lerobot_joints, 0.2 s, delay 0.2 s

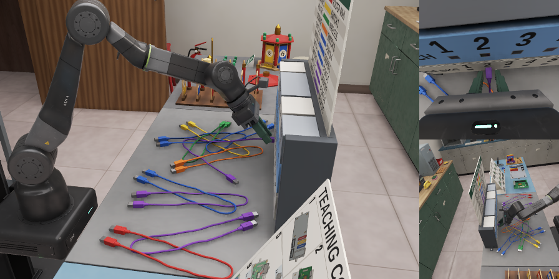R joints -20 35 74 -21 36 34, 725 129 70, 62 0 -79, 0 -100 0, 27. Torso joints 253. Base. Camera 699 -854 591, -13 87 -48, 99 14 0
{"j1.pos": -20.2, "j2.pos": 35.4, "j3.pos": 74.3, "j4.pos": -21.4, "j5.pos": 35.9, "j6.pos": 33.7, "grip.pos": 24, "t1.pos": 253.1, "forward.pos": 0.0, "left.pos": 0.0, "turn_left.pos": 0.0}

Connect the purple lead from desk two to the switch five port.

{"j1.pos": -20.6, "j2.pos": 29.2, "j3.pos": 79.3, "j4.pos": -25.9, "j5.pos": 40.4, "j6.pos": 43.0, "grip.pos": 24, "t1.pos": 253.1, "forward.pos": 0.0, "left.pos": 0.0, "turn_left.pos": 0.0}
